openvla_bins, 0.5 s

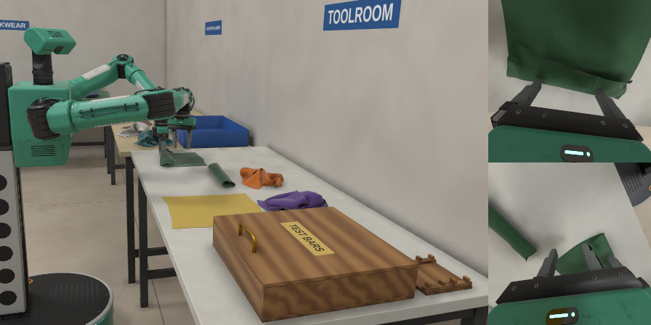R -266 -72 1993, -4 97 25, -98 -8 16, 50. L -377 -52 2156, -3 97 24, 26 24 -93, 110. Base. Camera 1378, 4 -97 -24

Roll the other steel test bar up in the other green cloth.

128 128 128 128 128 128 115 135 128 130 128 126 127 255 128 128 128
